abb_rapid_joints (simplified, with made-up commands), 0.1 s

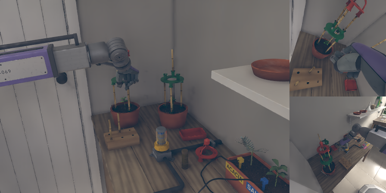R joints 23 94 89 34 -77 -64, 649 -139 242, 0 3 -100, 78 62 2, 0, tips 39 68 92, 21 92 122, 6 33 100, -8 27 81, -18 28 72. Torso joints 686. Base. Camera 71 -1038 639, 56 74 -37, 79 -62 -5
MoveAbsJ [23.4,93.5,88.8,34.4,-77.0,-64.2], v10, fine, tool0;
g_MoveTo 0.0;
Set_thumb [38.6,67.6,92.1];
Set_index [21.1,91.9,122.3];
Set_middle [6.4,33.0,99.9];
Set_ring [-8.1,26.6,80.5];
Set_little [-17.5,28.5,71.8];
Set_torso [685.7];
Set_base [0.0,0.0,0.0];

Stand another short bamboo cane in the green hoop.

MoveAbsJ [25.9,90.1,52.1,36.1,-78.7,-73.7], v1500, fine, tool0;
Set_thumb [38.3,67.7,92.0];
Set_index [21.0,92.1,122.6];
Set_middle [6.2,33.6,99.9];
Set_ring [-8.1,26.3,79.6];
Set_little [-17.4,28.7,72.3];
